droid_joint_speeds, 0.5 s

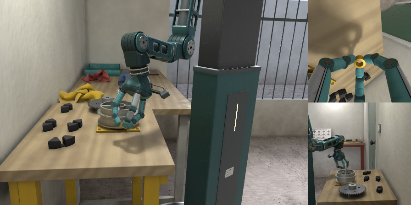R joints -106 4 97 8 -110 9, -41 366 72, -17 50 -85, -7 86 51, 20, tips 0 -19 152, 16 9 152, -16 9 152. Torso joints 811. Base. Camera -690 750 346, 77 -58 -27, -60 -80 3

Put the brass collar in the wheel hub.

[-0.18, -0.27, 0.50, -0.96, 0.04, -1.14, 0.96, 0.000, 0.000, 0.000, 0.000, 0.000, 0.000, 0.000, 0.000, 0.000, 0.000, 0.000, 0.000, 0.000]
